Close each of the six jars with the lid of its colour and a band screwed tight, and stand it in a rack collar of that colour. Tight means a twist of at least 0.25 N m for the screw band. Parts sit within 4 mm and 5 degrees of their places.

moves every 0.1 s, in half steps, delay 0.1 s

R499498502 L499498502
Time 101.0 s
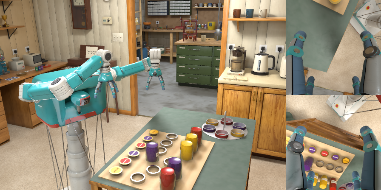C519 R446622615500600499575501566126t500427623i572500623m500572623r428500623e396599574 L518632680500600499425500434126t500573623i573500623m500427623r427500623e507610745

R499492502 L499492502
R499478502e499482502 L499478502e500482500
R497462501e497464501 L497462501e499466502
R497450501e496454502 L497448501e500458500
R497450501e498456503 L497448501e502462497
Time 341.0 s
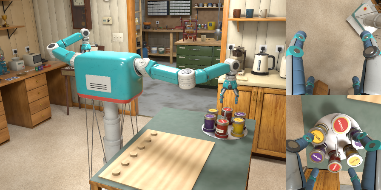C519 R625642637500600498454502589100t500443623i556500623m500556623r444500623e558602614 L378611825500600500590500456126t500573623i573500623m500427623r427500623e322587789

hold
R500498500500500500500
hold
hold
hold
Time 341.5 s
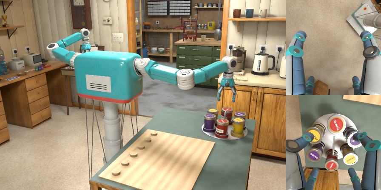C519 R622641638500600498454501589100t500443623i557500623m500557623r443500623e557602613 L378611825500600500590500456126t500573623i573500623m500427623r427500623e322587789

hold
hold
R502498501
hold
hold
hold
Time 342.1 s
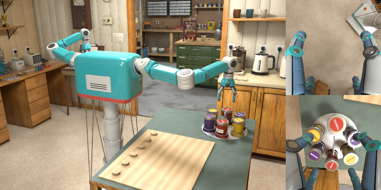C519 R623641638500600498454501589100t500443623i557500623m500557623r443500623e557602613 L378611825500600500590500456126t500573623i573500623m500427623r427500623e322587789

hold
hold
hold
hold
hold
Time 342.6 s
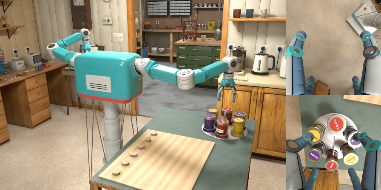C519 R623641638500600498454501589100t500443623i557500623m500557623r443500623e557602613 L378611825500600500590500456126t500573623i573500623m500427623r427500623e322587789

hold
hold
hold
hold
hold
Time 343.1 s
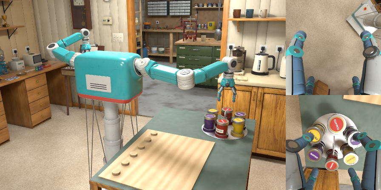C519 R623641638500600498454501589100t500443623i557500623m500557623r443500623e557602613 L378611825500600500590500456126t500573623i573500623m500427623r427500623e322587789

done
